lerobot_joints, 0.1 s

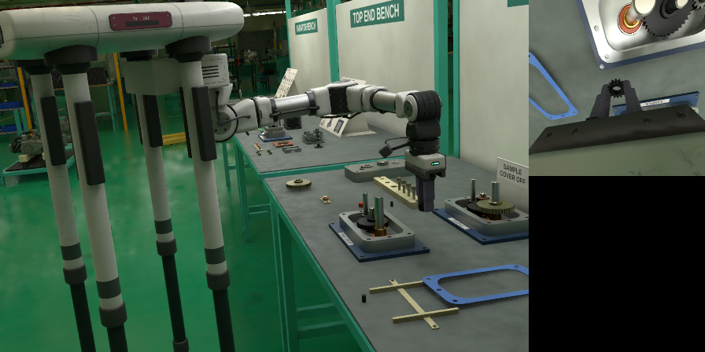R joints 17 94 90 92 87 89 96, 490 -494 921, 1 -1 -100, 43 90 -1, 24. Torso joints 637. Base. Camera -461 -1304 1309, 53 82 -23, 83 -56 -9
{"j1.pos": 17.1, "j2.pos": 93.9, "j3.pos": 89.8, "j4.pos": 92.1, "j5.pos": 86.8, "j6.pos": 89.5, "j7.pos": 96.1, "grip.pos": 22, "t1.pos": 636.9, "forward.pos": 0.0, "left.pos": 0.0, "turn_left.pos": 0.0}

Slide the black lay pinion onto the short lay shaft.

{"j1.pos": 11.4, "j2.pos": 94.8, "j3.pos": 86.4, "j4.pos": 101.4, "j5.pos": 84.9, "j6.pos": 92.3, "j7.pos": 92.3, "grip.pos": 0, "t1.pos": 638.0, "forward.pos": 0.0, "left.pos": 0.2, "turn_left.pos": 0.0}
